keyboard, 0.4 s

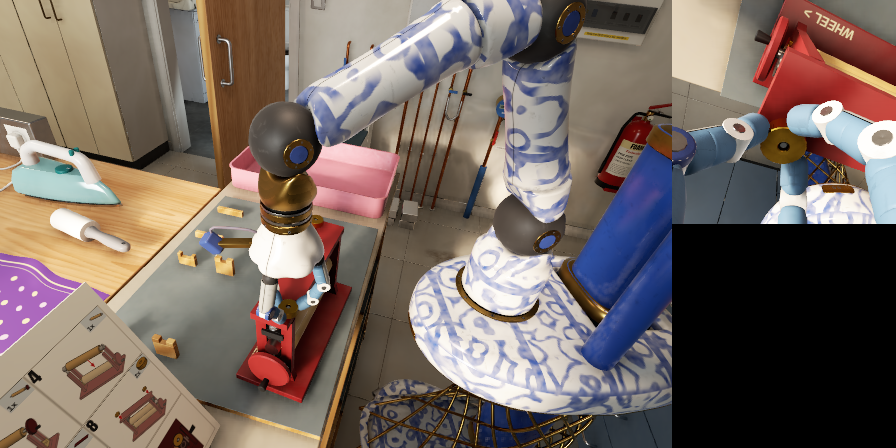R -35 420 364, 1 100 0, 43 -1 90, 22, tips 0 -19 146, 18 1 145, -13 16 146. Base. Camera 621, 5 60 80, 100 -8 0

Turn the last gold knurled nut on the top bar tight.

> z14 thumb 0 -8 0 index 9 8 1 middle -10 2 0
